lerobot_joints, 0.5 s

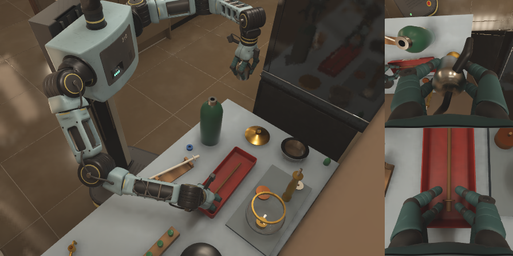R joints 29 30 -25 70 67 -75 22, 550 -217 44, 15 51 -84, 96 -29 0, 22, tips 19 -19 131, 19 19 131, -19 19 131, -19 -19 131. L joints 96 37 -81 81 -87 103 112, 537 185 333, 0 0 -100, 40 91 0, 28, tips 19 23 130, 19 -22 130, -19 -22 130, -19 22 130. Torso joints 711. Base. Camera 677 -713 1041, -24 60 -76, 93 36 0
{"right_j1.pos": 29.3, "right_j2.pos": 30.3, "right_j3.pos": -25.1, "right_j4.pos": 69.6, "right_j5.pos": 67.1, "right_j6.pos": -74.9, "right_j7.pos": 21.9, "right_grip.pos": 20, "right_thumb_x.pos": 18.5, "right_thumb_y.pos": -19.2, "right_thumb_z.pos": 130.9, "right_index_x.pos": 18.6, "right_index_y.pos": 18.9, "right_index_z.pos": 131.1, "right_middle_x.pos": -18.6, "right_middle_y.pos": 19.2, "right_middle_z.pos": 131.0, "right_ring_x.pos": -18.6, "right_ring_y.pos": -18.9, "right_ring_z.pos": 131.3, "left_j1.pos": 95.7, "left_j2.pos": 36.5, "left_j3.pos": -81.4, "left_j4.pos": 81.4, "left_j5.pos": -87.3, "left_j6.pos": 102.6, "left_j7.pos": 111.7, "left_grip.pos": 25, "left_thumb_x.pos": 19.3, "left_thumb_y.pos": 22.6, "left_thumb_z.pos": 130.1, "left_index_x.pos": 18.6, "left_index_y.pos": -21.6, "left_index_z.pos": 129.8, "left_middle_x.pos": -18.6, "left_middle_y.pos": -21.7, "left_middle_z.pos": 130.0, "left_ring_x.pos": -18.6, "left_ring_y.pos": 21.7, "left_ring_z.pos": 129.7, "t1.pos": 711.4, "forward.pos": 0.0, "left.pos": 0.0, "turn_left.pos": 0.0}

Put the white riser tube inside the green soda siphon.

{"right_j1.pos": 22.5, "right_j2.pos": 33.1, "right_j3.pos": -24.3, "right_j4.pos": 93.8, "right_j5.pos": 60.7, "right_j6.pos": -77.4, "right_j7.pos": 47.0, "right_grip.pos": 25, "right_thumb_x.pos": 18.5, "right_thumb_y.pos": -22.2, "right_thumb_z.pos": 130.9, "right_index_x.pos": 18.6, "right_index_y.pos": 21.9, "right_index_z.pos": 131.1, "right_middle_x.pos": -18.6, "right_middle_y.pos": 22.2, "right_middle_z.pos": 131.0, "right_ring_x.pos": -18.6, "right_ring_y.pos": -21.9, "right_ring_z.pos": 131.3, "left_j1.pos": 95.8, "left_j2.pos": 36.5, "left_j3.pos": -81.4, "left_j4.pos": 81.4, "left_j5.pos": -87.3, "left_j6.pos": 102.6, "left_j7.pos": 111.7, "left_grip.pos": 11, "left_thumb_x.pos": 17.4, "left_thumb_y.pos": -3.7, "left_thumb_z.pos": 119.7, "left_index_x.pos": 24.6, "left_index_y.pos": 19.4, "left_index_z.pos": 101.8, "left_middle_x.pos": -11.6, "left_middle_y.pos": 18.3, "left_middle_z.pos": 105.0, "left_ring_x.pos": -12.6, "left_ring_y.pos": -19.3, "left_ring_z.pos": 102.7, "t1.pos": 711.4, "forward.pos": 0.0, "left.pos": 0.0, "turn_left.pos": 0.0}
